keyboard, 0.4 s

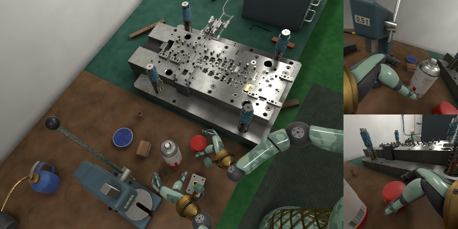R -26 868 326, -73 62 27, 34 -1 94, 81, tips 13 -11 103, 18 86 105, 3 90 105. L -131 794 194, -2 53 85, 100 0 3, 81, tips 13 10 103, 18 -88 104, 3 -90 105. Camera 909, -14 88 46, 99 16 0

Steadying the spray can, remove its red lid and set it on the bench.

R> d24 r73 s8 L> d1 j1
